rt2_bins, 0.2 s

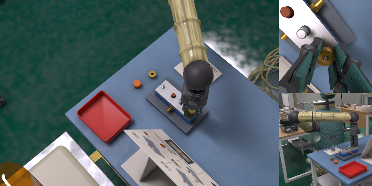R 667 79 87, 0 0 -100, -83 56 0, 23. Camera 999 560 1360, -13 -43 -89, -93 38 -4

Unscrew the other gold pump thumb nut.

0 128 128 128 127 128 207 216
